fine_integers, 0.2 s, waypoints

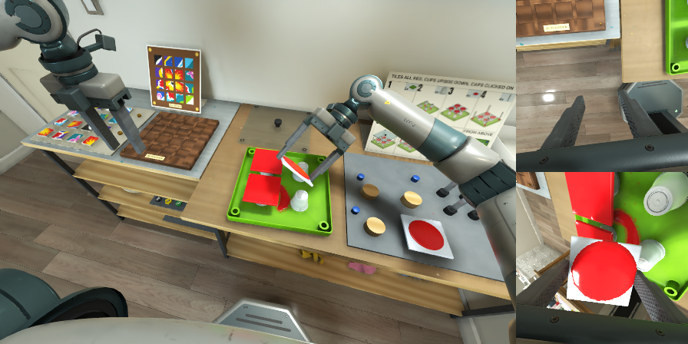R 530 -29 147, -47 56 -69, -17 -82 -55, 107. L 431 389 257, 0 0 -100, 0 -100 0, 60. Base. Camera 132 15 583, 63 11 -77, 17 -99 0
52967,-2890,14731,-24374,242,6868,10738,43106,38946,25696,31383,-34,25,6007,0,0,0

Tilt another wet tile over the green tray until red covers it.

52958,-2921,14703,-24063,4750,8908,9928,43082,38920,25712,31400,-33,20,6008,-4,2,1
